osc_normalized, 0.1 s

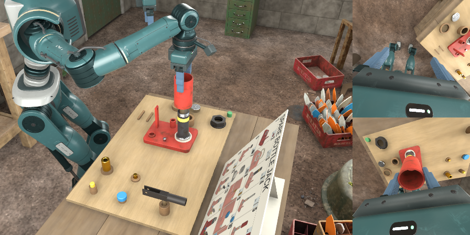R 477 -436 254, 0 0 -100, -49 -87 0, 58. L 413 -54 287, 0 0 -100, 0 -100 0, 110. Base. Camera 296 -1338 828, 14 78 -61, 99 -17 0

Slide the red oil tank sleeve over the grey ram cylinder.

[0.006, 0.003, -0.136, -0.008, -0.003, 0.034, 0.22, 0.000, 0.000, 0.000, 0.000, 0.000, 0.000, -1.00, 0.000, 0.000, 0.000]
